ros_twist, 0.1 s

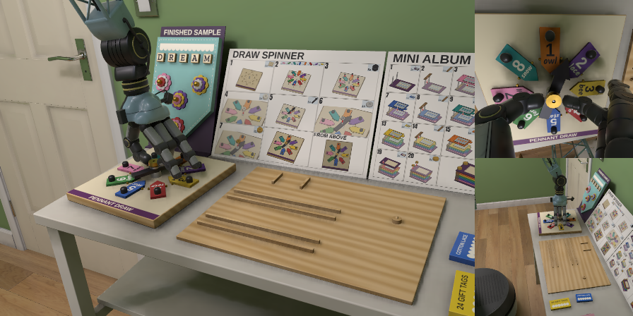R 713 -6 57, -3 -11 -99, -29 -95 11, 30, tips 0 -28 158, 30 106 171, 0 25 160, -30 106 171. Camera -135 -589 495, 84 36 -40, 36 -93 -8

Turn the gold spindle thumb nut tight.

twist: {linear: {x: 0.011, y: -0.001, z: 0.007}, angular: {x: -0.01, y: 0.00, z: 2.11}}
gripper: {position: 0.038}
thumb: {thumb_x: 0.000, thumb_y: 0.000, thumb_z: 0.000}
index: {index_x: 0.000, index_y: 0.017, index_z: -0.013}
middle: {middle_x: 0.000, middle_y: -0.016, middle_z: 0.007}
ring: {ring_x: 0.000, ring_y: 0.039, ring_z: -0.024}
